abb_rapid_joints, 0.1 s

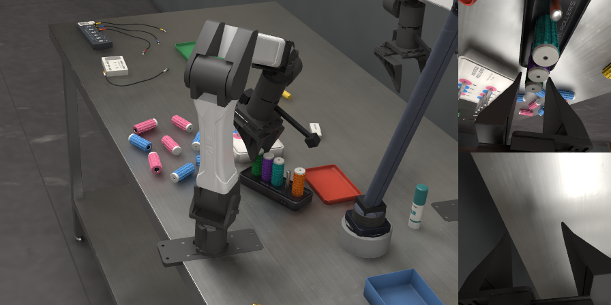R joints 1 26 71 84 92 -2, 398 -299 127, -2 -3 -100, -6 100 -3, 75. L joints 43 -6 120 60 109 74, 254 138 74, 29 18 -94, -52 85 0, 37. Camera -1070 644 923, 81 -27 -51, -28 -96 5
T_ROB_R: MoveAbsJ [1.5,26.4,70.8,84.1,92.0,-1.9], vmax, fine, tool0;
T_ROB_R: g_MoveTo 75.0;
T_ROB_L: MoveAbsJ [43.5,-6.1,120.1,60.4,109.3,74.1], vmax, fine, tool0;
T_ROB_L: g_MoveTo 37.2;

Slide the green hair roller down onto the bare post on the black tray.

T_ROB_L: MoveAbsJ [43.4,-5.7,121.2,58.8,109.3,74.1], vmax, fine, tool0;
